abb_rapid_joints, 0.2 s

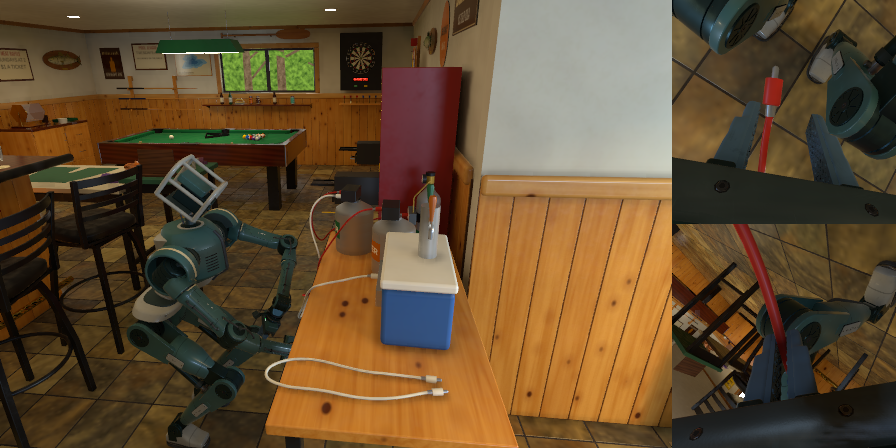R joints 45 8 -82 41 124 -76 -2, 354 34 448, -56 69 -46, -9 -60 -79, 7. L joints 73 11 -115 90 105 -65 -84, 273 -4 511, -50 -6 -87, -37 92 15, 42. Torso joints 156. Base. Camera 821 -1423 1605, -14 92 -36, 99 14 -1
T_ROB_R: MoveAbsJ [44.7,8.4,-82.2,41.5,123.5,-75.6,-2.5], vmax, fine, tool0;
T_ROB_R: g_MoveTo 7.1;
T_ROB_L: MoveAbsJ [73.3,11.1,-115.1,89.6,105.2,-64.9,-84.1], vmax, fine, tool0;
T_ROB_L: g_MoveTo 41.8;
Set_torso [155.5];
Set_base [0.0,0.0,0.0];

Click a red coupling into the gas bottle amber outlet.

T_ROB_R: MoveAbsJ [44.8,8.2,-82.3,41.1,123.7,-76.1,-1.8], vmax, fine, tool0;
T_ROB_R: g_MoveTo 0.0;
